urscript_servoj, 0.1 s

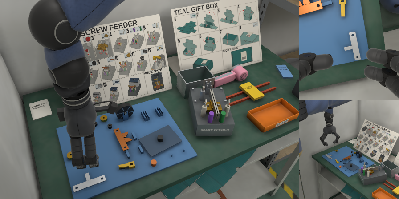R joints 92 16 -118 102 -63 -3 31, 682 16 150, 0 0 -100, -80 60 0, 49, tips 0 -36 160, 15 35 161, -15 36 161. Torso joints 898. Base. Camera 268 198 734, 52 -51 -69, -69 -72 0
servoj([1.6081, 0.2759, -2.0555, 1.7743, -1.1032, -0.0605, 0.5479])
rq_move(172)
set_thumb([0.000, -0.036, 0.160])
set_index([0.015, 0.035, 0.161])
set_middle([-0.015, 0.036, 0.161])
set_torso([0.898])
set_base([0.000, 0.000, 0.0000])

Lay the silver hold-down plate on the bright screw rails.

servoj([1.5735, 0.2278, -2.0988, 1.7079, -1.0527, -0.0691, 0.3247])
rq_move(171)
set_thumb([0.000, -0.037, 0.161])
set_index([0.015, 0.036, 0.161])
set_base([0.000, 0.000, -0.0003])
